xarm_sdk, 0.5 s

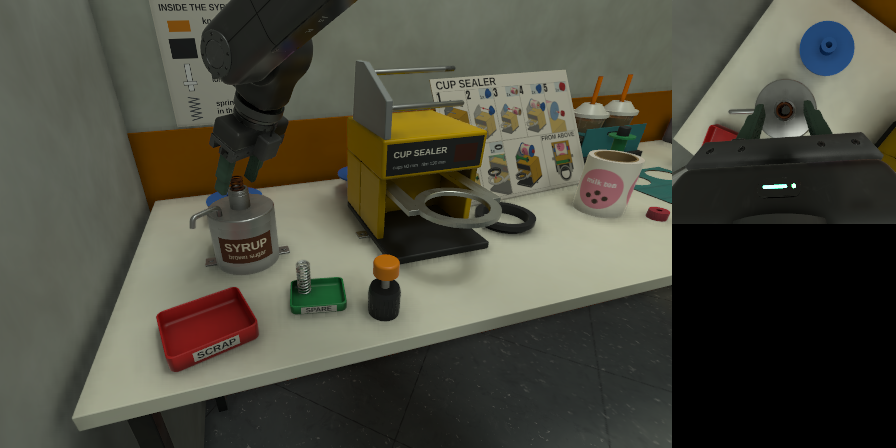R 786 22 155, 48 6 -88, 12 -99 0, 55. Camera 305 355 372, 55 -68 -48, -78 -62 -2
arm.set_servo_cartesian([786.2, 21.7, 154.6, -179.7, -28.7, 6.5])
arm.set_gripper_position(428)

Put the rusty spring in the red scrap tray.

arm.set_servo_cartesian([786.8, 21.4, 154.6, -179.9, -28.9, 6.5])
arm.set_gripper_position(119)
